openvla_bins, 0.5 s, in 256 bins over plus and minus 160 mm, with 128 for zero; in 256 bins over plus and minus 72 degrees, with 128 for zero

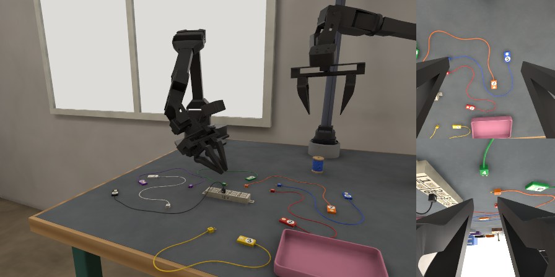R 36 72 629, 63 75 -19, 49 -20 85, 22. L 276 -68 598, 6 97 23, 87 6 -49, 66. Camera 258, -1 -98 -22

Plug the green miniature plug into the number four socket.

128 133 131 128 129 128 84 128 128 128 128 128 128 255
